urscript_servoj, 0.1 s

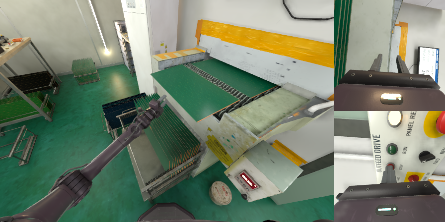R joints 121 98 -65 81 -41 -39 -26, 397 -808 1349, 61 -79 5, -9 -13 -99, 0. L joints 31 20 -45 80 3 1 -53, 703 -7 867, 82 -57 5, -3 6 100, 40. Torso joints 605. Base. Head -2 44. Camera 136 -5 1319, 71 -2 -70, -3 -100 0
servoj([2.1104, 1.7052, -1.1421, 1.4133, -0.7214, -0.6731, -0.4488]) # right
rq_move(255) # right
servoj([0.5453, 0.3503, -0.7851, 1.3914, 0.0487, 0.0209, -0.9249]) # left
rq_move(161) # left
set_torso([0.605])
set_base([0.000, 0.000, 0.0000])
set_head([-0.0301, 0.7712])

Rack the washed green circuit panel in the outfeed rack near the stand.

servoj([2.1121, 1.7071, -1.1392, 1.4164, -0.7265, -0.6742, -0.4478]) # right
set_base([0.000, 0.000, -0.0003])
